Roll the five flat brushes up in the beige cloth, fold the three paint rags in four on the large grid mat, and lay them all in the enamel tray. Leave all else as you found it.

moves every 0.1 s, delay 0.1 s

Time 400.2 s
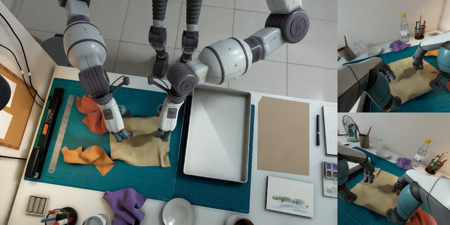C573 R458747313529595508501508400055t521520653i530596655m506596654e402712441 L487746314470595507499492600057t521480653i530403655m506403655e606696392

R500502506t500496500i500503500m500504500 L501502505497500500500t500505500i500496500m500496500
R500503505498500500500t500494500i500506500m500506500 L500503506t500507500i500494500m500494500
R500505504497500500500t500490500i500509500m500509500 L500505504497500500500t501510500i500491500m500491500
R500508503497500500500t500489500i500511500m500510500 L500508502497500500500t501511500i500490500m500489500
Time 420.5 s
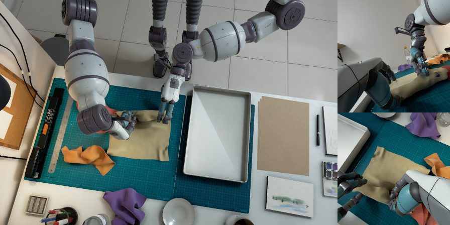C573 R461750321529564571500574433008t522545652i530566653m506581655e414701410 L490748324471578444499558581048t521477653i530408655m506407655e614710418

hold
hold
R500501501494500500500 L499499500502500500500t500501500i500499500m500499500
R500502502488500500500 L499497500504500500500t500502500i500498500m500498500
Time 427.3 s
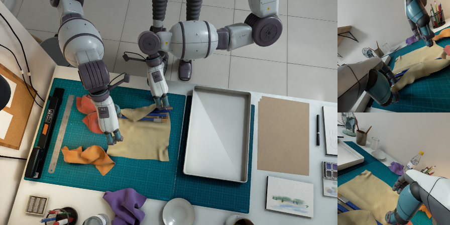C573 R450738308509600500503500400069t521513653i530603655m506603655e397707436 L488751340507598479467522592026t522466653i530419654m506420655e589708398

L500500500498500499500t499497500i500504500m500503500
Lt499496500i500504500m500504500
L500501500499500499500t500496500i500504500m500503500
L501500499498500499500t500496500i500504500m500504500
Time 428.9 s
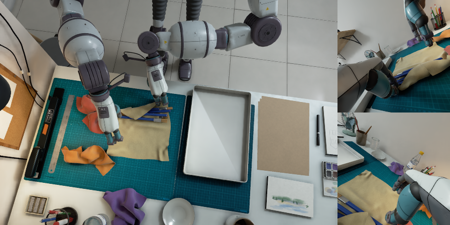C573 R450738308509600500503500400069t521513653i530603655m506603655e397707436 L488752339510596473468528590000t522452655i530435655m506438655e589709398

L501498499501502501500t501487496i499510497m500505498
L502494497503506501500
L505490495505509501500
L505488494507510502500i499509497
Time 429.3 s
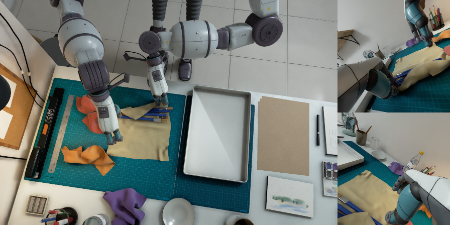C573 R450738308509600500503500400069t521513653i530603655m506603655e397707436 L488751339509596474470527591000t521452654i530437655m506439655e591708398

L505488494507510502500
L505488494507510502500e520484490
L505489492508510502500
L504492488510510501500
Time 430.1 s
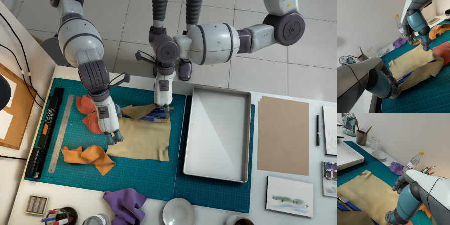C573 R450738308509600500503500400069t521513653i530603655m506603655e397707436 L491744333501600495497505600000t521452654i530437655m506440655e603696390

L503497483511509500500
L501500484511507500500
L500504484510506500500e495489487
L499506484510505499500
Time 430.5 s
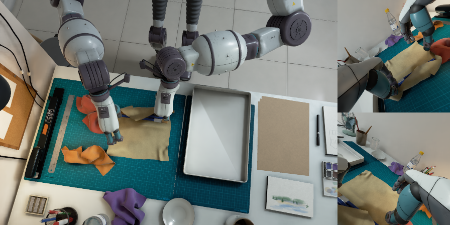C573 R450738308509600500503500400069t521513653i530603655m506603655e397707436 L492743326502599513511487598000t521452654i530437655m506440655e604691385

L500506483509505499500
L500507483510505499500
L500505486508505499500
L499502492
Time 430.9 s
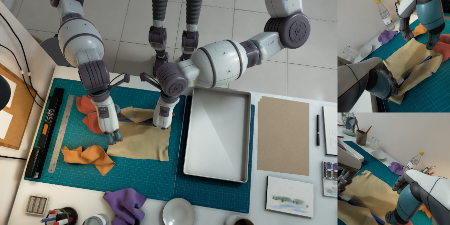C573 R450738308509600500503500400069t521513653i530603655m506603655e397707436 L492745321505597525518475595000t521452654i530437655m506440655e600687380

L500501498501501500500
hold
hold
hold
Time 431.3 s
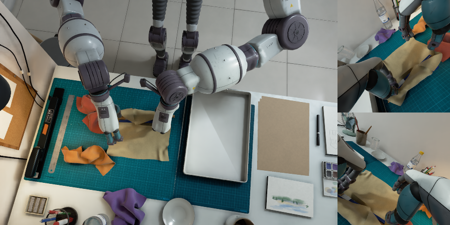C573 R450738308509600500503500400069t521513653i530603655m506603655e397707436 L492746318507595531521469593000t521452654i530437655m506440655e598687378

hold
hold
hold
L499504493504500499500
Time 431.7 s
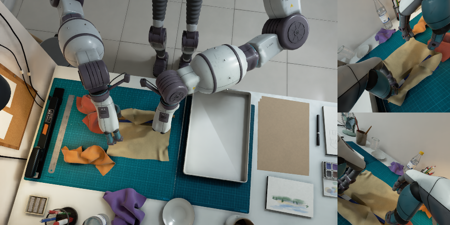C573 R450738308509600500503500400069t521513653i530603655m506603655e397707436 L492746318507595530521469593000t521452654i530437655m506440655e599687378

L498508486507500498500
L497509485507500498500
L498509490506500499500
L499507492505500499500
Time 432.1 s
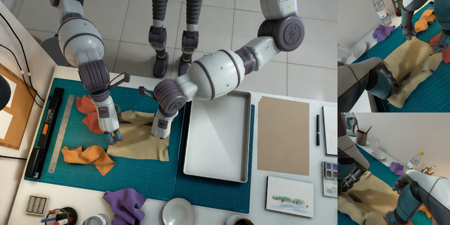C573 R450738308509600500503500400069t521513653i530603655m506603655e397707436 L491748314509592537520462590000t521452654i530437655m505440655e593686376

L499506494504500499500
L499504496
L500503499
L500501500
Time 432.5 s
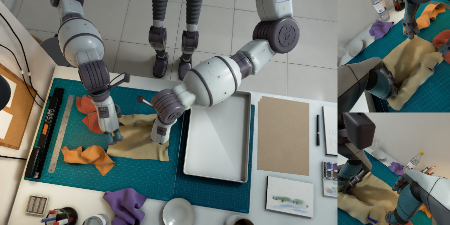C573 R450738308509600500503500400069t521513653i530603655m506603655e397707436 L491751312510590543520456588000t521452654i530437655m505440655e589686374

hold
hold
hold
L500500500494500502500
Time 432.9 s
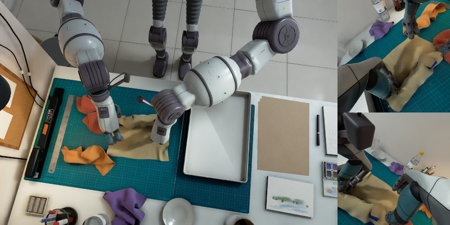C573 R450738308509600500503500400069t521513653i530603655m506603655e397707436 L491751312510590543520456588000t521452654i530437655m505440655e589686374

L500499499487500503500t501488496i500507497m501502498
L501498500483500504500t501494498i500500499m500497499e521504510
L500497499484500504500t501496499
L500499498486500503500t500501499i500497499m500494500
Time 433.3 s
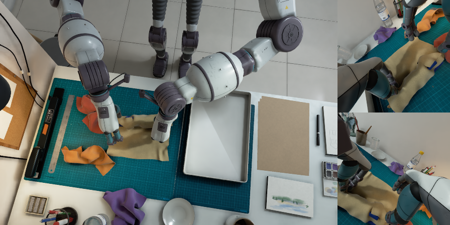C573 R450738308509600501503500400069t521513653i530603655m506603655e397707436 L491751311507594532521467592000t521451654i530436655m506439655e595687377

L499499496489500502500t501500500i500499499m500496500
L499499495490500502500t501504500i500496499m500493500
L499499495491500502500t501503500m500497500
L499500494492500502500t500506500i500494500m500496500
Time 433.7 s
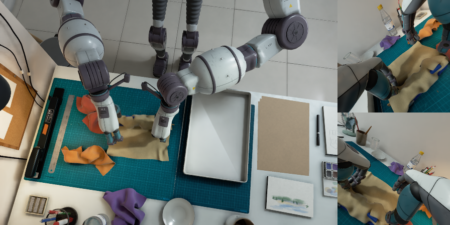C573 R450738308509600500503500400069t521513653i530603655m506603655e397707436 L491750309503599512522488597000t521452653i530432654m506432654e599689380

L498498491494500502500t500502500i500498500m500499500
L498498489495500501500t500504500i500496500m500496500
L498497488495501501500t500502500i500499500m500498500
L497492488495504501500t500505500i500495500m500495500
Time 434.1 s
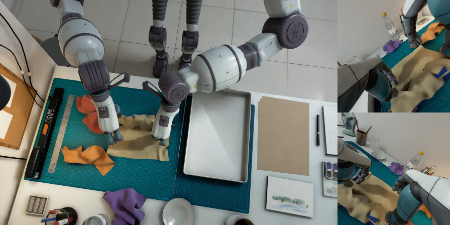C573 R450737308509600500503500400069t521513653i530603655m506603655e397707436 L490749305501600503522497598007t521456653i530428654m506428654e600690382

L496486489496507501500t500502500i500498500m500498500e505490493
L496482489497509501500t500505500i500496500m500495500
L497483489497510502500t500502500i500499500m500498500
L499485490497513502500t500505500i500495500m500495500
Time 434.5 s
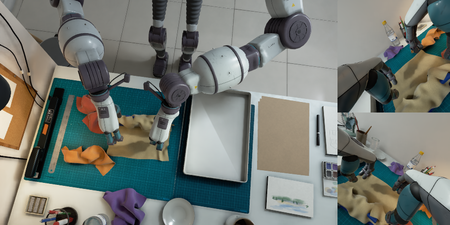C573 R450737308509600500503500400069t521513653i530603655m506603655e397707436 L488745300500600497530503595016t521460653i530424654m506424654e601686379

L502488492497517502500t500502500i500498500m500498500
L504490493498519503500t500505500i500495500m500495500
L505491493498518503500t500502500i500498500m500498500
L504491493498518503500t500505500i500495500m500496500e516479494
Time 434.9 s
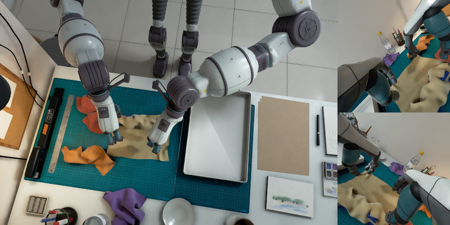C573 R450738308509600500503500400069t521513653i530603655m506603655e397707436 L488739296496600493550508586024t521464653i530420654m506420654e607681377

L503490492498519503500t500502500i500498500m500499500
L504489492498519503500t500505500i500495500m500495500
R500501500 L504491493498518503500t500502500i500499500m500498500
L504490493498518503500t501505500i500496500m500495500
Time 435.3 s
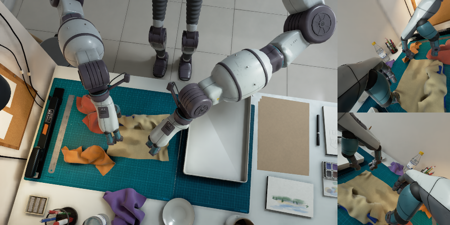C573 R450737308509600500503500400069t521513653i530603655m506603655e397707436 L489735293491599491571513570032t521468653i530416654m506416654e612672374

L503489492498517503500t501507500i500494500m500493500
L503493494499511502500t500510500i500490500m500490500
Lt500510500i500490500m500491500
Lm500494500
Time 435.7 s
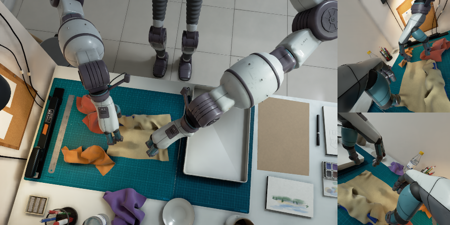C573 R450738308509600500503500400069t521513653i530603655m506603655e397707436 L491731291486599490583517553044t522474653i530410654m506409654e614665372

hold
L499502501t500499500i500501500m500501500
L494510505502500498500t500498500
L488519509503500496500t500496500
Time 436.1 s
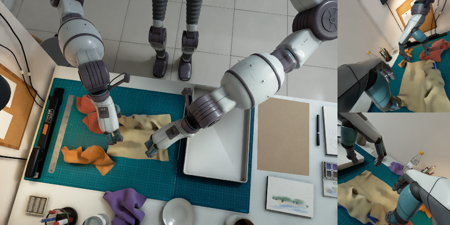C573 R450738308509600500503500400069t521513653i530603655m506603655e397707436 L491731291485598491584517552059t521482653i530402654m505402654e614665371

L485524511503500494500t500496500i500504500m500504500
L485524510503500494500i500501500m500501500e482505494
L485523510503500494500t500499500
L486522510503500495500t500497500i500502500m500503500
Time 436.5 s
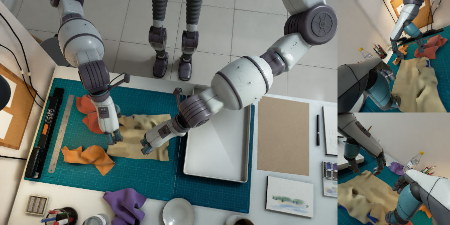C573 R450738308509600501503500400069t521513653i530603655m506603655e397707436 L486741295492600495585509552052t521478653i530406654m506406654e608668370

L490521509503500496500t500499500i500500501m500501500
L494517505502500497500t500496499i500503500m500502500
L497515503501500498500t500499500i500501500m500502500
L497514503501500498500m501500500
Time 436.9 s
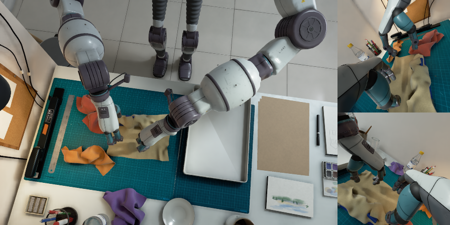C573 R450738308509600501503500400069t521513653i530603655m506603655e397707436 L482748298498600499585502552049t522476653i530406655m506407654e601671368

L498510502t500497500i500502500m500501500
L499505500t499500500m500501500
L501504500t500498500i500501500
L500504500t500501500
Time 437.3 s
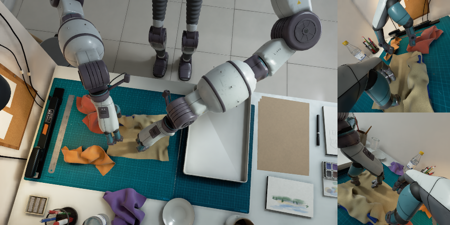C573 R450738308509600500503500400069t521513653i530603655m506603655e397707436 L481753299500600500585500552044t522473653i530409654m506408654e599673369

L501502497i500501500
L502501495
L503500493
L503500493
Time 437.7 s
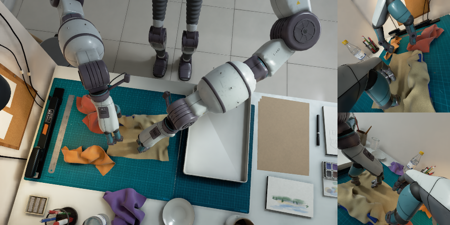C573 R450738308509600500503500400069t521513653i530603655m506603655e397707436 L481754298500600500585500552044t521474653i530409654m506409654e599673369

L503500492
L503500493
L503500493
L504500493i500499500
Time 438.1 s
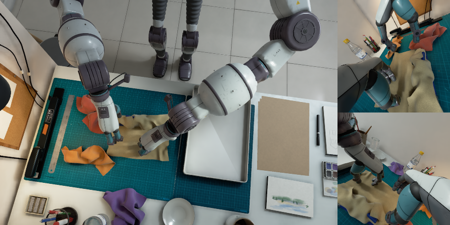C573 R450738308509600500503500400069t521513653i530603655m506603655e397707436 L482754295500600500585500552044t521474653i530410654m506409654e598673368

L503500493
L503500493
L503500493
L503500493
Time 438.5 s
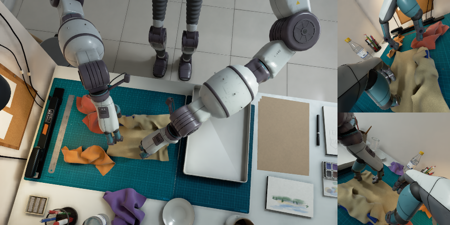C573 R450738308509600500503500400069t521513653i530603655m506603655e397707436 L484754292500600500585500552045t521474653i530409654m506409654e598672368

L503500493e499495496
L503499493e499495496
L502496495
L501493498
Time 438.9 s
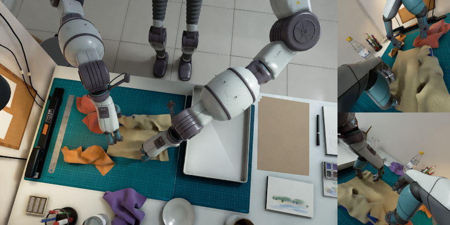C573 R450738308509600500503500400069t521513653i530603655m506603655e397707436 L485754290500600500585500552045t521474653i530409654m506409654e597671366

L500490500
L501489500500501500500t500503500i500498500m500498500
L506482496498504503500
L513474492497507506500
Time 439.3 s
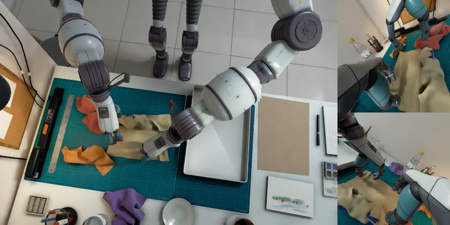C573 R450738308509600500503500400069t521513653i530603655m506603655e397707436 L485751289500600500585500552046t521475653i530409654m506409654e598669366

L517470490497509507500t500504500i500497500m500497500
L517470490497510507500t500502500i500498500m500498500
L517471490497510507500t500505500i500495500m500495500
L515473491497509507500
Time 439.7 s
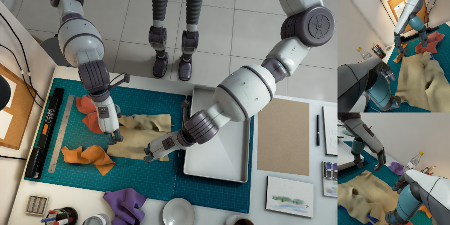C573 R451737308509600500503500400069t521513653i530603655m506603655e397707436 L491739285491600496591510541053t521479653i530405654m506405654e606666367

L510483494499506505500
hold
L500500499
hold
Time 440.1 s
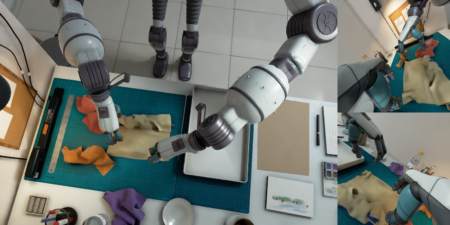C573 R450738308509600500503500400069t521513653i530603655m506603655e397707436 L495731283484598494593517533060t521482653i530402654m506402654e609666369

hold
hold
Lt500501501i499498501m500501500
Lt500508502i498491502m500512496
Lt500518501i495482501m501535475
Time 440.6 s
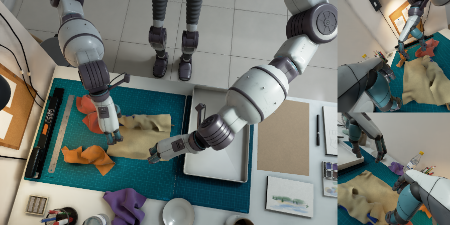C573 R450738308509600500503500400069t521513653i530603655m506603655e397707436 L495731282484599495593517533061t521483653i530400655m506402654e609666369

Lt500524499i493475498m502541451
Lt501521498i494482498m502526453
Lt500515497i496488497m502509467
hold
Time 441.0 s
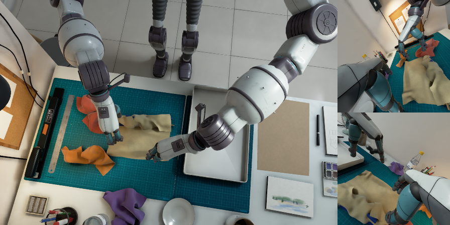C573 R450738308509600500503500400069t521513653i530603655m506603655e397707436 L495731282484599495593517533080t521509653i522374654m508444604e609666369

Lt500503499m501501493
hold
hold
hold
R501501500501501500500t500504500i500498500m500498500 L501503505500493499500t500492502i500509502
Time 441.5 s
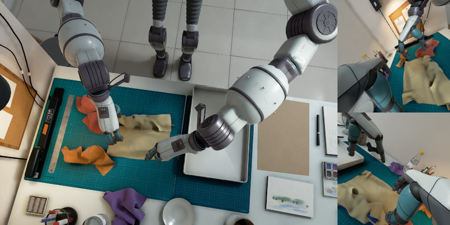C573 R450738308509600500503500400069t521513653i530603655m506603655e397707436 L495731282484599495593517533085t521514652i521371653m509445594e609666369

R501502500503502501500t500507500i500495500m500494500 L502506509501487498500t500489502i500512502e513493503
R502502500505503501500t500510500i500491500m500491500 L503507514502484498500t500487501i500514501e515493504
R502502500505503501500t500511500i500490500m500489500 L503507515502484499500t500488500i500511500e513498506
R502504501504502501500t500510500i500489500m500489500 L503511517502484499500t500490500i500510500
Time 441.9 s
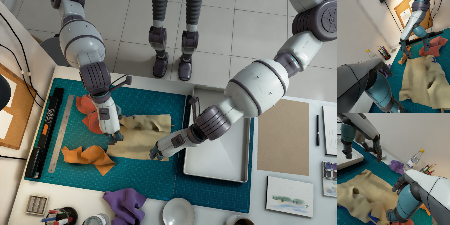C573 R451738308508600505500505400055t521521653i530597655m506596655e398707434 L496733286487599494586514549065t522501654i521385655m509445594e613664370

R503505501504502502500t500502500i500495500m500495500 L504512518502484498500t500490500i500510498
R503503501504503502500t500502500i500495500m500497500 L504509519502484498500t500491499i500511493
R503503501505503501500t500499500i500498500 L504508520502484498500t500490493i501510487
R502504501505502501500t501504499i500496499m500498499 L505506520502484498500t502490486i503509484
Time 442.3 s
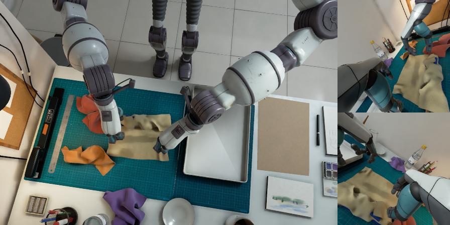C573 R452740309506599510496511401041t521527653i530588655m506588655e400707431 L497738294491599495573511568045t522489653i522400650m509445594e617667374

R502504501504502501500t500502500i500499500m500499500 L504503520502484498500t502490482i503509488
R503504500504502501500t500501500i500499500m500499500 L504501520502484498500t502493486i502509494
R503505501505503501500t500503500i500497500m500498500 L504502521502484498500t500493493i501510498e501512510
R503504501505503501500t500499500i499500500m501500500 L504505520502484497500t500492498i501506500e499512508
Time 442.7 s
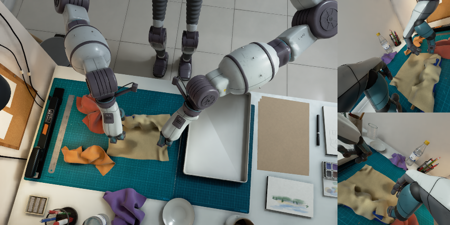C573 R453742309506598517493517402037t521529653i530586655m506587654e403707428 L500739302494600496555507583027t524476634i525412635m509445594e619674380

R502504501504502502500t500500501i500501500m500501500 L504507518502484497500t500490500i501505500e496513507
R502504500504502502500t500499500m500501500 L503511517502484498500t500493500i500503500
R501503500504503501500 L503514515502484498500t500498500
R502503500504503501500 L502521514502484497500t500500499i500501500
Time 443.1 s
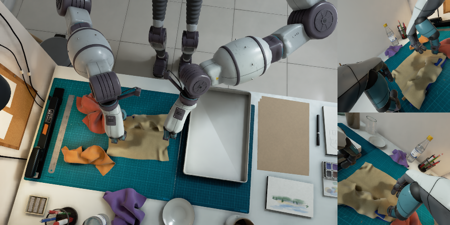C573 R454743310504597522489523403037t521529653i530586655m506587654e405707425 L501742309497600498535503594014t524466634i526419635m509445594e619679384

R502503501504502501500 L502525512502485497500t500499500
R501501500503501501500 L500518507501491498500t500501500i500501500m500500499
Lt501498499i501503499m500500497
R500500500 L500501500t500498500i500499500m499500500
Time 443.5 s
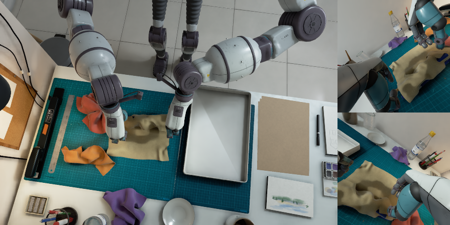C573 R454744310504596527486527405037t521529653i530586655m506587654e407706423 L502750313499600500519500598013t524466633i526419635m509445593e614687387

Lt500498499i500501499m499500500
Lt500499500i500499500m500500501
hold
R500502499t500501500 L499503500
R501506499 L500507500t500499500i500502500m500500499
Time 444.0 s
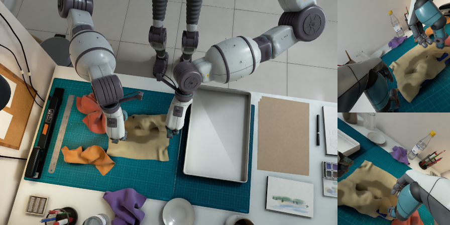C573 R454744310504596527486527405037t521529653i530586655m506587654e407706423 L502750313500600500519500598011t524464633i526420635m509445592e614687387

R501510499501500500500i500499500 L500511501i500501500m500500501
R501511500t500504500i500497500m500498500 L501512501t500500501i499500500e499501501
R501509499t500501500i500499500m500499500 L500512501t500498500i500501500m500500499
R501509500t500501500i500499500 L501510500t500499500m500501500
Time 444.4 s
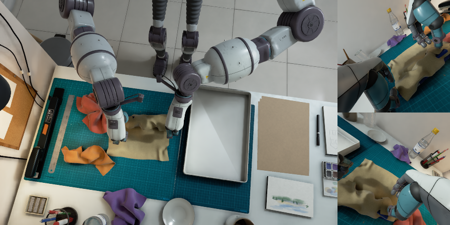C573 R455747310504596528486528405035t522530653i530585655m506586654e408707423 L502754314500600500519500598010t524464633i526421635m509445593e614688388

R500509500m500499500 L500510501i500500501m500501500
R500508500 L500509500t500498499i500502499m500500499
R500506500499500500500 L500507500t500496499i500504499m500500496
Lt501495498i501505498
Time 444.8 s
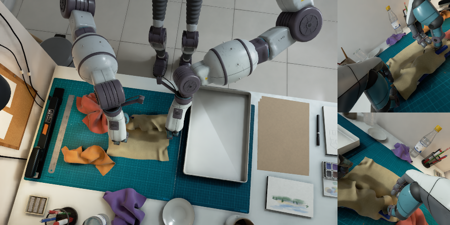C573 R455751310504596528486528405032t522531653i530584655m506585654e409707423 L502758313500600500519500598007t524462632i526422635m509446592e613689388

Lm500500496
Lt500502502i500497502m500500503
Li499496502m500500503
Lt499503502m500500504
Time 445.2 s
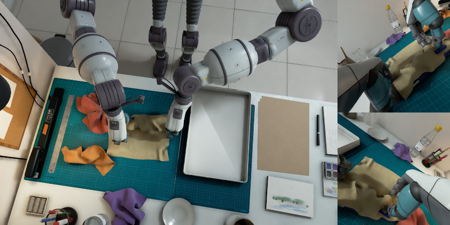C573 R455752310504596527486528405032t522532653i530584655m506585654e409708424 L502759313500600500519500598003t525459632i527424635m509446590e613689389

hold
R500500499t500502500i500498500m500498500 Lt500499500i500502500
R500500498502500499500m500499500 Li500502500
R500500497503500499500t500500501i500499500m500499500 Lt500497500i500503500
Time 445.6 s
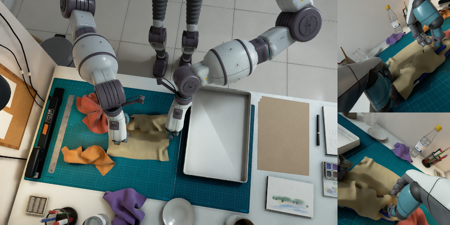C573 R455752310504596528486528405031t522532653i530583655m506584654e409708424 L502759313500600500519500598005t524460633i526423635m509446592e613689389

R499500497503500500500t500502500i500496500m500496500 Lt500497499i500501499
R499501498503500500500t500504500i500495500m500495500 Lt500499500i500501500
R499500498503500499500t500505500i500495500m500495500 Lt500501500
R499500497503500499500t500504500i500495500m500495500 Lt500499499i500502499m500500499
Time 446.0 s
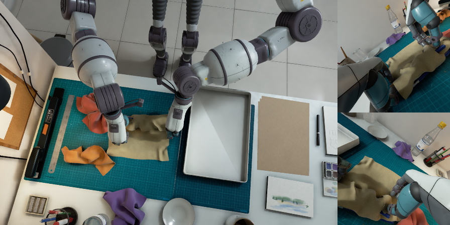C573 R455752309505595532486532406023t522535653i530579655m506580654e410707421 L503759313500600500519500598002t524458633i527425635m509446592e613689389

R500500497502500500500t499504500i500496500m500495500 Lt500499500i500501500m500500501
R500501498502500500500t499504500i500495500m500495500 Lt500496500i500504500
R500501499502500500500t500505500i500495500m500495500 Lt500501500i500500501
R500500498502500500500t500505500i500495500m500495500 Lt500498499i500502499m500500499
